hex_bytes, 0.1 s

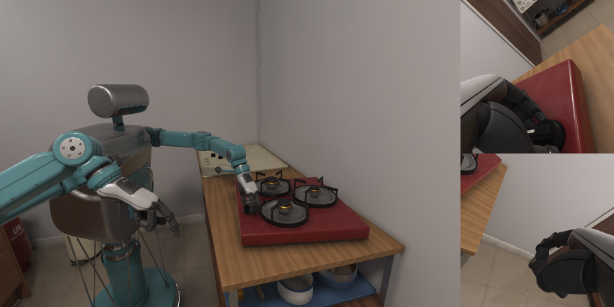R -199 296 401, 0 100 0, 97 0 -23, 0, tips 32 78 95, 29 110 121, 5 40 64. L 50 449 740, 0 100 0, -52 0 85, 30, tips 16 -23 124, 22 -69 125, 4 -67 125. Base. Camera 529, -1 29 96, 100 5 0

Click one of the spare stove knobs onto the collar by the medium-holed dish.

800800800800800800FFF8008008008008008008008008008087FC809800800800A8880380C8027F97EA8057FE7E1805800800800
